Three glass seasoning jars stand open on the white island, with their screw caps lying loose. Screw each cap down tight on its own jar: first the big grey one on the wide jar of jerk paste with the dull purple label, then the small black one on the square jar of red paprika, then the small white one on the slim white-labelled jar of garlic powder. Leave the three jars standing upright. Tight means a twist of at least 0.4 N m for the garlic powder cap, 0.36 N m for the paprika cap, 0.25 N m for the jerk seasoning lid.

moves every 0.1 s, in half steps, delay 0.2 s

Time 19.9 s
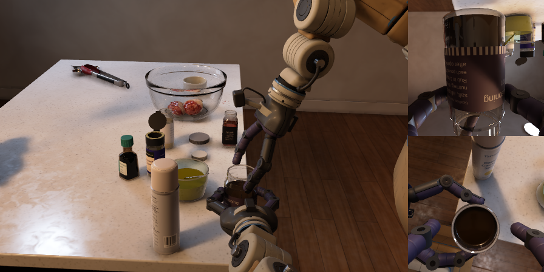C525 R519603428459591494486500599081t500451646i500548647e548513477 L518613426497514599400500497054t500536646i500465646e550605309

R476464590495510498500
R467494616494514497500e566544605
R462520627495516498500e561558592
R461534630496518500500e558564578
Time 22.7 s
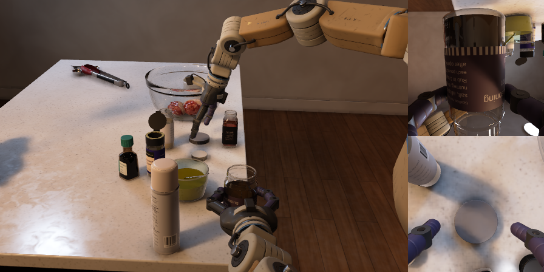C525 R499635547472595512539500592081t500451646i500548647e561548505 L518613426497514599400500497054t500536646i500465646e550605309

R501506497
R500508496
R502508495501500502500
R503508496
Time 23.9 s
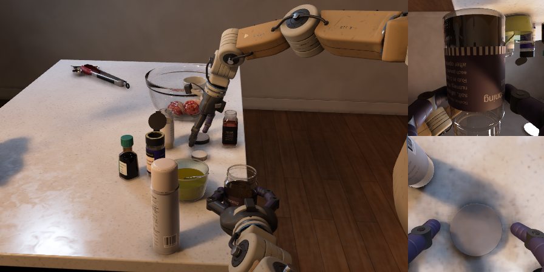C525 R497642547471595512539500592081t500451646i500548647e559554503 L518613426497514599400500497054t500536646i500465646e550605309

hold
hold
L503496496
hold
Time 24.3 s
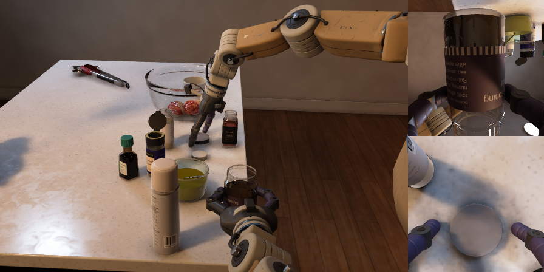C525 R497642547472595512539500592081t500451646i500548646e559554502 L518613426497514599400500497054t500536646i500465646e550605309

Rt500505500i500496500
R506494494t500506500i500495500
R508494493i500495500
R508494493i500495500
Rt500502500i500495500
Rt500504500i500495500
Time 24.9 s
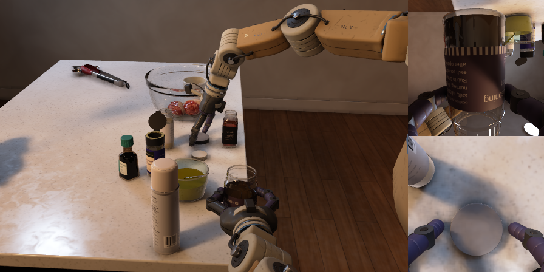C525 R498641547471595512539500592072t500456646i500544647e559554503 L518614426497514599400500497054t500536646i500465646e550605309

Rt500505500i500495500
Rt500505500i500495500
Rt500505500i500495500
Rt500505500i500495500
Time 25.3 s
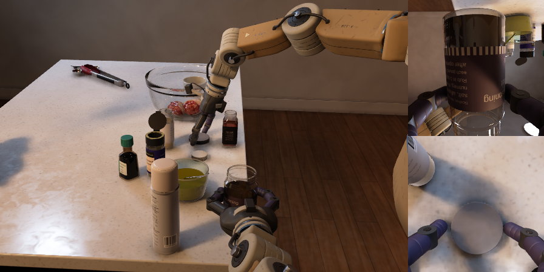C525 R498641547471595512539500592063t500460646i500539647e560554503 L518614426497514599400500497054t500536646i500465646e550605309

Ri500494499
Rt500517497i500474494
Rt500529491i500457484
R505478497t500535487i500451478
R506454494
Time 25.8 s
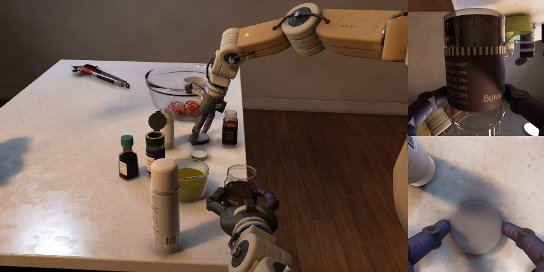C525 R498641547471595512539500592055t500464646i500536646e560554503 L518614426497514599400500497054t500536646i500465646e550605309

R505424475502494504500t500536486i500450476
R504402448504484507500t500535487i500449476
R504404414508472511500
R504426389511464512500
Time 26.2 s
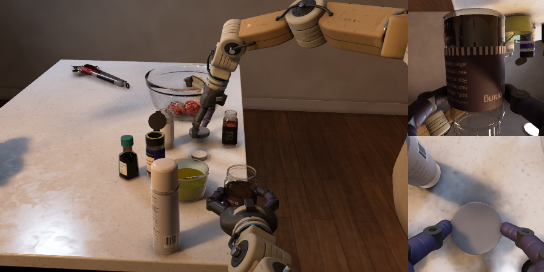C525 R498634545471595512538500592053t500466645i500535646e563547506 L518614426497514599400500497054t500536646i500465646e550605309

R507440374513458511500
R512444371512454509500
R524446371511454503500
R534446375511454499500
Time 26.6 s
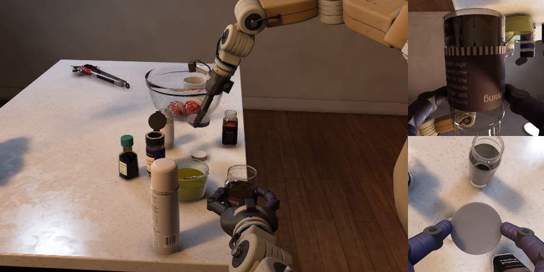C525 R498618526460591512516495599053t500466645i500535646e578538514 L518614426497514599400500497054t500536646i500465646e550605309

R543446381510456493500
R548446383508456489500e493464490
R552446381504454486500e485456485
R554444382503452485500
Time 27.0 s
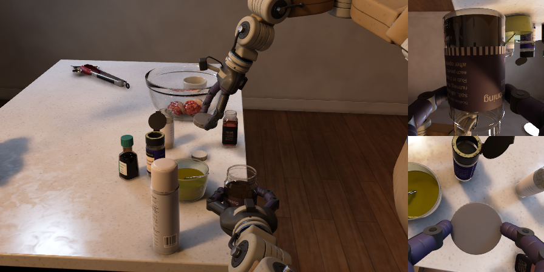C525 R503607501456590506485486598053t500466645i500535646e584535515 L518614426497514599400500497054t500536646i500465646e550605309

R555446386498452480500
R555448386493452479500
R553450383489452479500
R550450378488450482500e471456468
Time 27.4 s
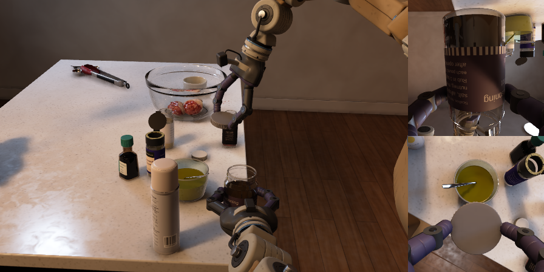C525 R514596477464593496453486587053t500466645i500535646e581526512 L518613426497514599400500497054t500536646i500465646e550605309

R538464377488454486500e460460460
R525476373491458491500e451464456
R513488393494468497500
R507494424496478500500
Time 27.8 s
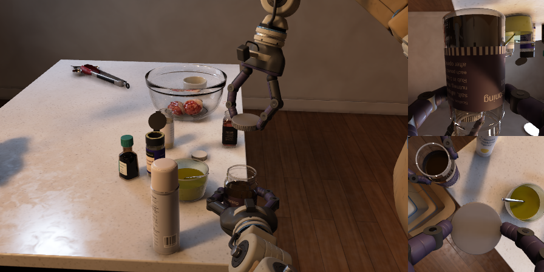C525 R523588454479596480426497567053t500466645i500535646e575518506 L518614426497514599400500497054t500536646i500465646e550605309

R505498459496488500500
hold
R503498494
hold
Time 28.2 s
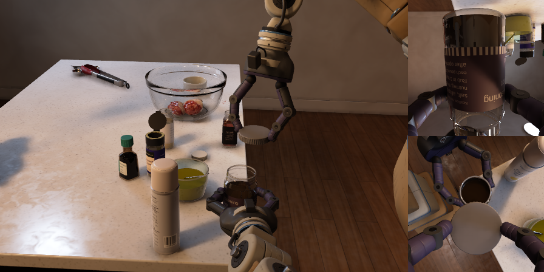C525 R525587438483595475416499554053t500466645i500535646e568514500 L518614426497514599400500497054t500536646i500465646e550605309

hold
hold
R497508490495500503500
R492520481489500506500
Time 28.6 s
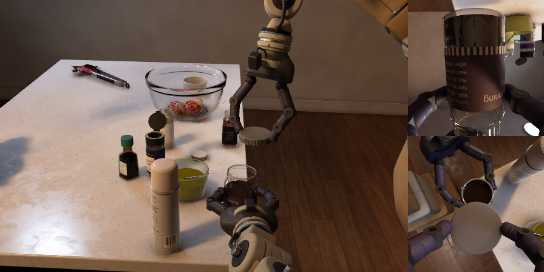C525 R525587437484595474415500553053t500466645i500535646e568514500 L518614426497514599400500497054t500536646i500465646e550605309

R487532475487500509500
R485534472485500510500
R488530474487500509500
R491524480489500508500
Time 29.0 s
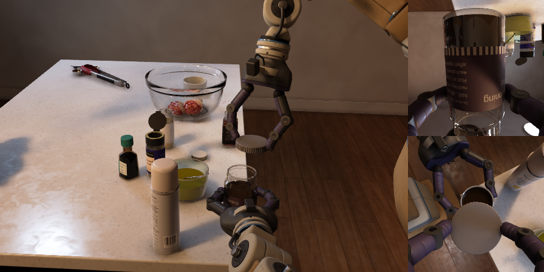C525 R523591434480593468415500553053t500466645i500535646e567518501 L518614426497514599400500497054t500536646i500465646e550605309

R494518485
R496516488
R497510490
R496504488
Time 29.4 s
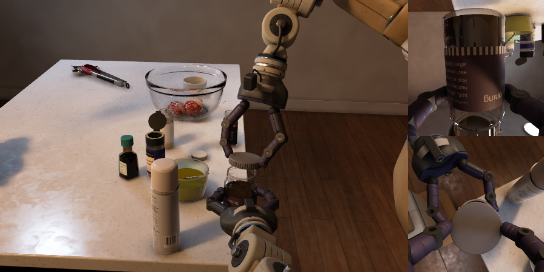C525 R520596430476589462415500553053t500466645i500535646e565523503 L518614426497514599400500497054t500536646i500465646e550605309

R498498488
R499498489502500499500
R500498491509500495500
R500500496515500490500
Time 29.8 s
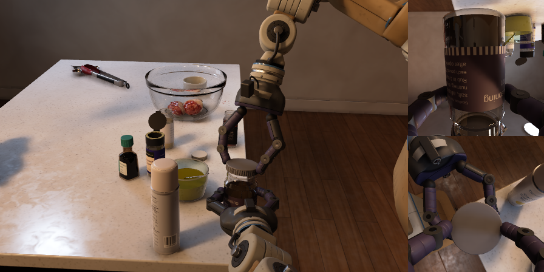C525 R519598428476589462415500553053t500466645i500535646e563524501 L518614426497514599400500497054t500536646i500465646e550605309

R500500496518500488500
R503502496517500489500
R503500496511500494500
hold
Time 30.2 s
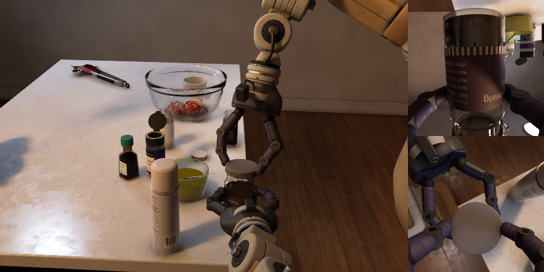C525 R518599428481593469415501553053t500466645i500535646e558520495 L518614426497514599400500497054t500536646i500465646e550605309

hold
hold
hold
R503500496
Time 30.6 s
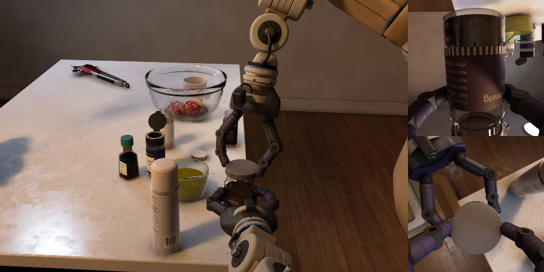C525 R518599428484595473415500553053t500466645i500535646e556519492 L518614426497514599400500497054t500536646i500465646e550605309

R503504496502500499500
R502504495511500494500
R501502493521500489500
R500500491526500486500
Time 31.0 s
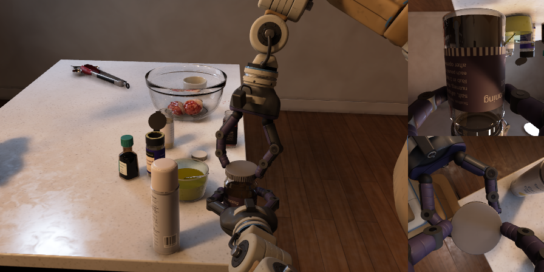C525 R518600428484595474415500553053t500466645i500535646e555519492 L518614426497514599400500497054t500536646i500465646e550605309

R501498493525500484500
R500498496525502484500
R500500496525502487500
R502500495516500491500
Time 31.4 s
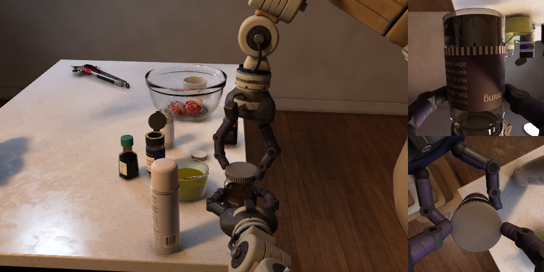C525 R518600427494599491415500553053t500466645i500535646e549515480 L518614426497514599400500497054t500536646i500465646e550605309

R503500496507500496500
hold
R503500501
hold
